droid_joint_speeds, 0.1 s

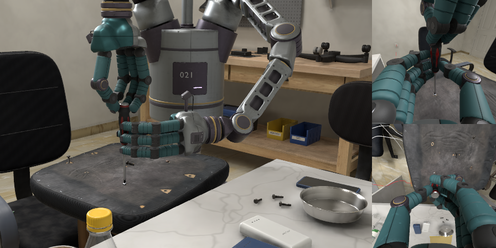R joints 20 57 28 73 -50 63 -114, 826 -260 207, 0 1 -100, -73 68 0, 15, tips 0 -18 230, 37 0 229, 0 25 234, -37 19 234. L joints 28 104 45 58 35 44 -52, 835 -236 111, 26 -96 0, -96 -26 0, 16, tips 0 27 231, 37 -22 234, 0 -17 234, -37 -11 235. Torso joints 174. Camera 2074 -178 461, -97 8 -25, 8 100 1

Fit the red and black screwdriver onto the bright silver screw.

[0.03, 0.06, 0.04, -0.03, -0.07, 0.01, -0.41, 1.00, 0.000, 0.000, 0.000, 0.000, 0.000, 0.000, 0.000, 0.000, 0.000, 0.000, 0.000, 0.000, 0.22, 0.07, 0.17, 0.34, 0.11, -0.40, -0.32, 0.99, 0.000, 0.000, 0.000, 0.000, 0.000, 0.000, 0.000, 0.000, 0.000, 0.000, 0.000, 0.000, -0.001]
